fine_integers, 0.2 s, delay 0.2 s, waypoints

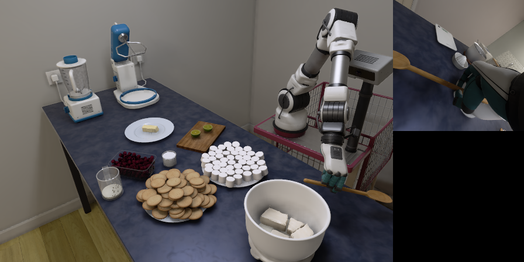R 739 310 112, 18 -8 -98, 74 67 8, 0, tips 17 35 105, 20 55 108, 6 45 63, -10 43 56. Camera 1478 556 739, -56 -65 -51, -74 67 -5
73925,30960,11179,11942,26852,-8,0,1735,3512,10550,1950,5536,10766,633,4475,6290,-1009,4251,5640

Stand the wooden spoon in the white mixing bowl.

74486,30402,16440,12039,27011,86,0,1967,5032,9702,2176,4029,9761,633,4477,6281,-1007,4254,5632
